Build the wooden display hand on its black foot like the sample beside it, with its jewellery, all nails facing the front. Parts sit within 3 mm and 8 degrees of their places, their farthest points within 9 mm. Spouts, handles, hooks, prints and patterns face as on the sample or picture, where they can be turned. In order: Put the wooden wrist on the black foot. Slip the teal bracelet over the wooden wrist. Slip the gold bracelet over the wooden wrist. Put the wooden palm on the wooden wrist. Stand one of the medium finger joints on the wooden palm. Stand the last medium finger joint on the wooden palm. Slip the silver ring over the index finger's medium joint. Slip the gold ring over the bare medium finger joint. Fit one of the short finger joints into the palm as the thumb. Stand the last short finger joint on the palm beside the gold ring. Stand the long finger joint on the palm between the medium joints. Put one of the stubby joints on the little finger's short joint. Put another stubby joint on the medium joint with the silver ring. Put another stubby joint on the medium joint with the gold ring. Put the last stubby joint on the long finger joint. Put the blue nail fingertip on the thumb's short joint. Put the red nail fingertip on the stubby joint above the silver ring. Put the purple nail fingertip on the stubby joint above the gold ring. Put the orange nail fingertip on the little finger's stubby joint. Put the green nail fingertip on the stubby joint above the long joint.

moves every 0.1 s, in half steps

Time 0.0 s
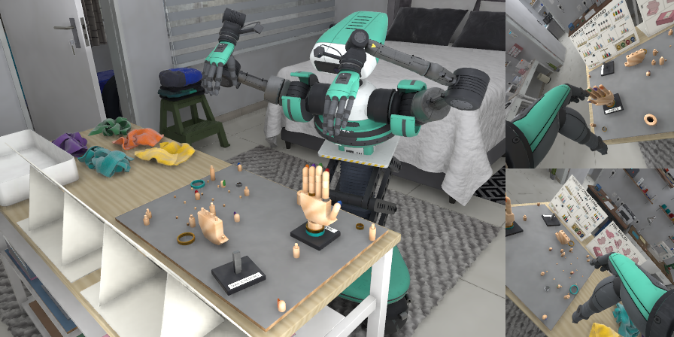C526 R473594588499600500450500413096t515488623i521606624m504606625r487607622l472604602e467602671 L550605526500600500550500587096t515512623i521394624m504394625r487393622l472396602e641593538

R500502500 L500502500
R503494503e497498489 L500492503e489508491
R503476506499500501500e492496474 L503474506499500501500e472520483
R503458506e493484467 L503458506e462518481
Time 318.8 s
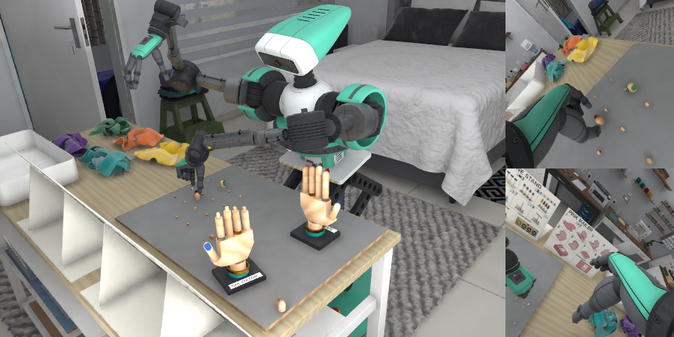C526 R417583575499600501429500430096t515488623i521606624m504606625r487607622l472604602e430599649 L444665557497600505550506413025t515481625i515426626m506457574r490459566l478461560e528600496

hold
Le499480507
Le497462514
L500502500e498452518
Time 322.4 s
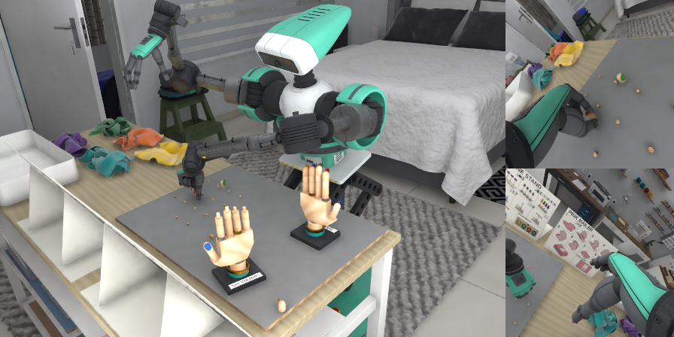C526 R417583576499600501429500430096t515488623i521606624m504606625r487607622l472604602e430599649 L445672557499600505534505406003t515467624i516440625m506456569r491460561l480461555e524603499

Lm500500497r499500497l500500498
L500492500500496500500
L500472500500490500500m500500497r500499497l500499498e511486492
L500456497499480499500e520478486
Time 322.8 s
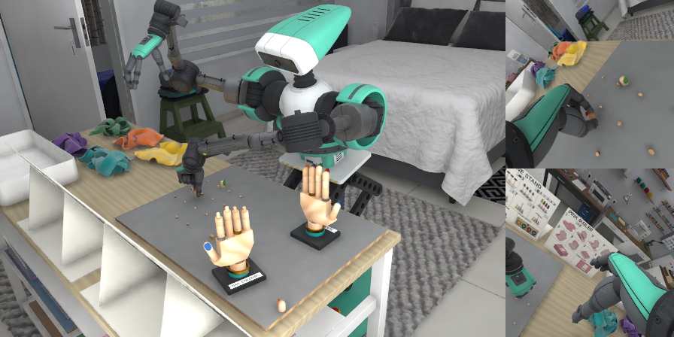C526 R417583576499600501429500430096t515488623i521606624m504606625r487607622l472604602e430599649 L444670557499600505537505407003t515466625i516440625m506456566r490460558l479460553e525602498

L501448493500468497500e526470483
L504448487500462497500m500499498r499499499l500499499
L506450480500460497500
L509456475500460497500
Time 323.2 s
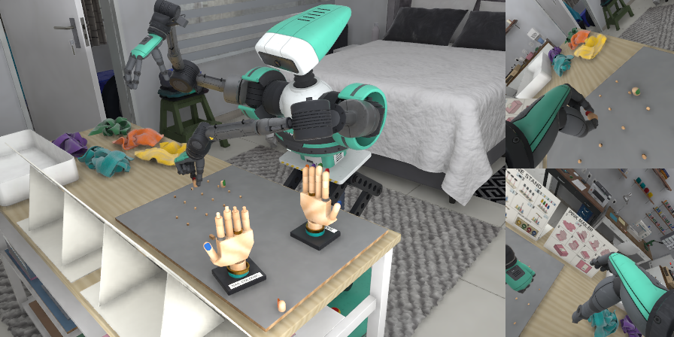C526 R417583576499600501429500430096t515488623i521606624m504606625r487607622l472604602e430599649 L445658554499600504562504422004t515466625i516440625m506455563r490458557l479459551e531594496

L509460469499460499500r500499499l500499500
L510466462497462497500e540430506
L512470458499462496500e540434509
L513474456500460497500e540438512
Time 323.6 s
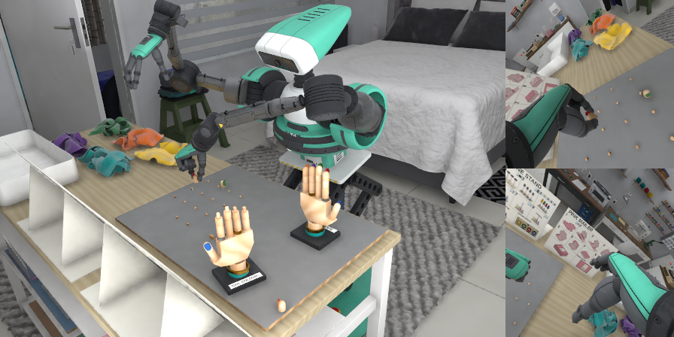C526 R417583576499600501429500430096t515488623i521606624m504606625r487607622l472604602e430599649 L447650546500600503582502442004t515466625i516440625m506455563r490457556l478458551e538581496

L514480455499460499500e539438517
L515482452499460499500e537440523
L513482451499460499500e535446524
L513482451497460497500e534456520
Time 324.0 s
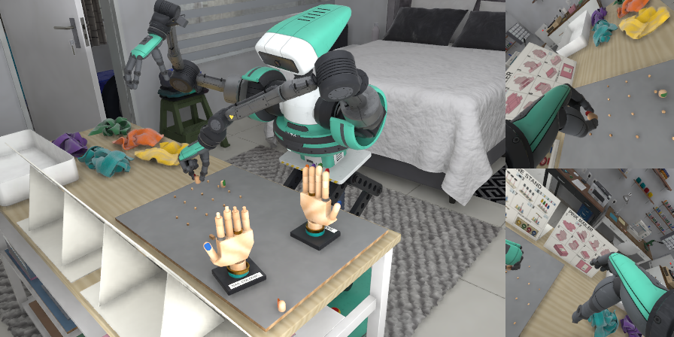C526 R417583576499600501429500430096t515488623i521606624m504606625r487607622l472604602e430599649 L450646536500600503595501468004t515466625i516440625m506455563r490457556l478458551e546569500

L515482452497460497500e532468513
L515482452499462499500e531474509
L515482452499462499500e530480504
L515482452499460499500e527484502
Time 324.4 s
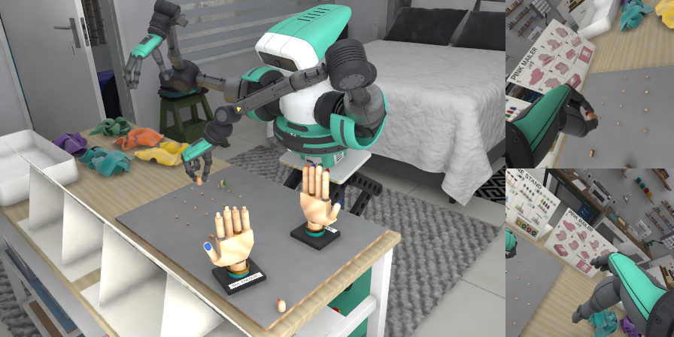C526 R417583576499600501429500430096t515488623i521606624m504606625r487607622l472604602e430599649 L453642525500600502600500496004t515466625i516440625m506455563r490457556l478458551e552563502

L515484452497460497500e524492499
L513482453499460499500e523496495
L513484453499460499500e520504489
L513482451499460499500e520506486
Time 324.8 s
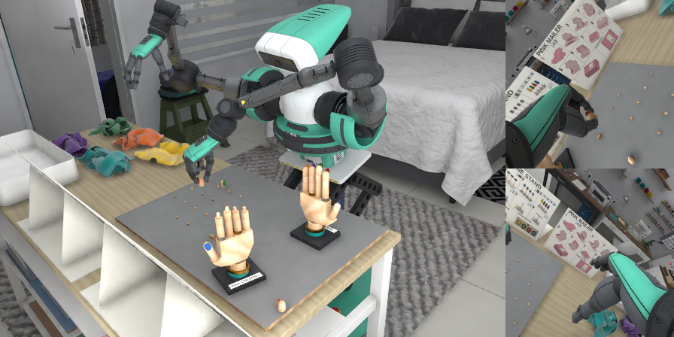C526 R417583576499600501429500430096t515488623i521606624m504606625r487607622l472604602e430599649 L456638517501600501598499521004t515466625i516440625m506455563r490457556l478458551e557563501

L515484452499460499500e514512483
L512482452499460499500e513514482
L512482452497460497500e510516482
L515484452497460497500e507518482
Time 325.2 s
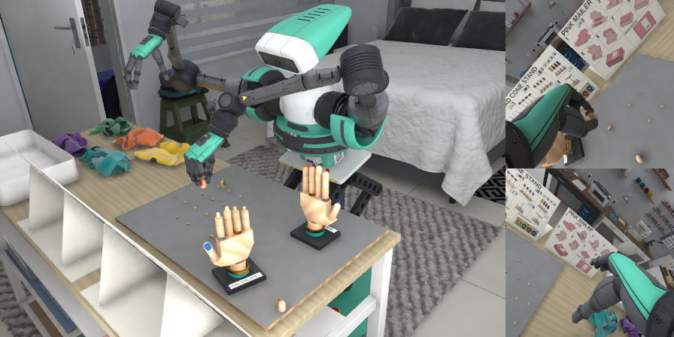C526 R417583576499600501429500430096t515488623i521606624m504606625r487607622l472604602e430599649 L458634506502600500587499549004t515466625i516440625m506455563r490457556l478458551e560566497

L515484452497460500500e506520480
L513482451497460500500e503516486
L515484452499460499500e499506496
L513484453499460499500e497506497
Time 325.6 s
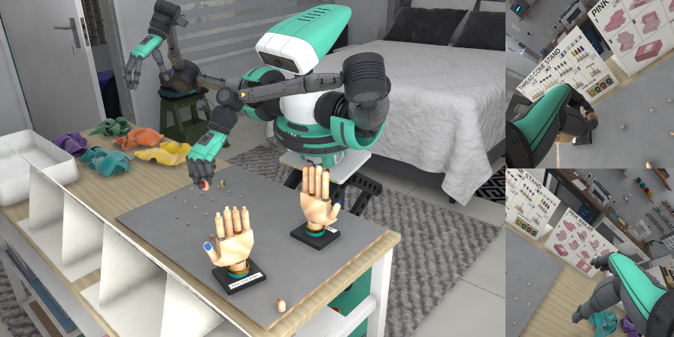C526 R417583575499600501429500430096t515488623i521606624m504606625r487607622l472604602e430599649 L462630495502600500567499574004t515466625i516440625m506455563r490457556l478458551e560569493

L512482452496462499500e494502500
L513484451496462499500
L515482452497460500500
L515482452497460500500
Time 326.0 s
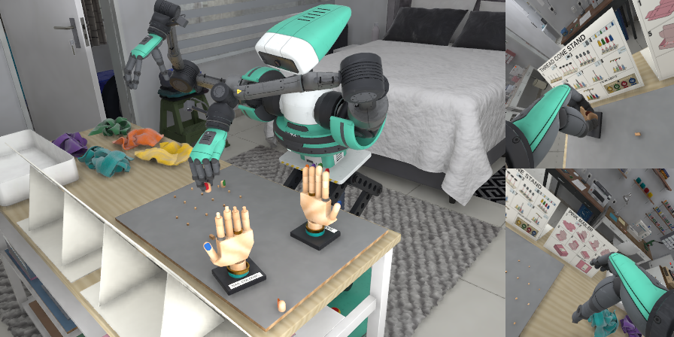C526 R417583575499600501429500430096t515488623i521606624m504606625r487607622l472604602e430599649 L464626486502600499546500589004t515466625i516440625m506455563r490457556l478458551e559569494

L512482452497460500500
L512482452497460500500
L515484452497460500500
L515484452497460500500e483508500
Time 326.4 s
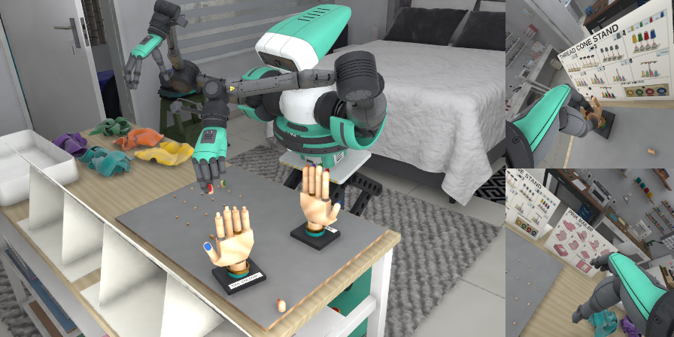C526 R417583576499600501429500430096t515488623i521606624m504606625r487607622l472604602e430599649 L467621474502600498515502599004t515466625i516440625m506455563r490457556l478458551e556569495

L513484451497460500500
L513482451497460500500
L513482451497462500500
L515484452497462500500
